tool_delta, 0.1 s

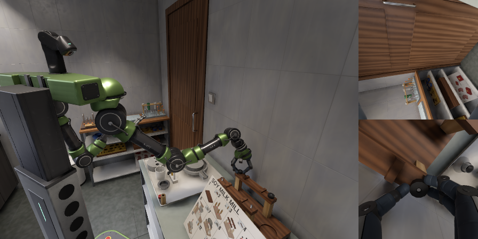R 350 633 806, -1 100 0, -93 -1 38, 23, tips 0 -22 143, 12 17 145, -12 21 145. L -303 554 1257, 66 33 67, -26 94 -20, 126, tips 0 103 127, 12 -102 129, -12 -102 129. Base. Camera 805, 0 36 93, 100 1 0

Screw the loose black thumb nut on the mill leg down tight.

R500500499501500457498t500504500i500497500m500496499 L500500500500500500500t500500500i500500500m500500500 B500500500
